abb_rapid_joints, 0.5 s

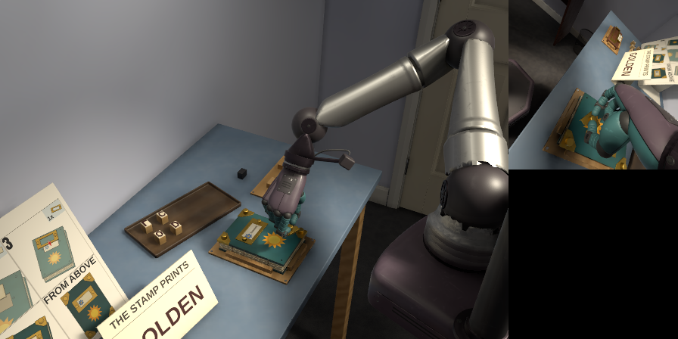R joints 53 68 69 115 -44 46 -72, 405 81 79, 6 -9 -99, -27 96 -10, 3, tips 17 34 106, 18 58 109, 7 45 63, -10 43 56, -22 42 51. Torso joints 709. Base. Camera -198 748 887, 59 -55 -58, -68 -73 0
MoveAbsJ [53.0,67.8,69.3,114.7,-43.7,45.8,-71.7], vmax, fine, tool0;
g_MoveTo 2.6;
Set_thumb [17.2,33.9,106.3];
Set_index [18.3,57.7,108.5];
Set_middle [6.6,45.4,62.6];
Set_ring [-10.0,43.1,55.8];
Set_little [-21.8,41.9,50.6];
Set_torso [708.7];
Set_base [0.0,0.0,0.0];

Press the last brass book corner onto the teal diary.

MoveAbsJ [39.9,72.6,70.2,112.4,-48.3,57.0,-86.0], vmax, fine, tool0;
g_MoveTo 0.0;
Set_thumb [17.7,40.8,103.3];
Set_index [19.3,50.9,104.9];
Set_middle [6.6,44.6,63.1];
Set_ring [-10.2,43.4,55.6];
Set_little [-21.4,41.9,50.5];
Set_torso [707.0];
Set_base [-0.1,0.0,0.0];
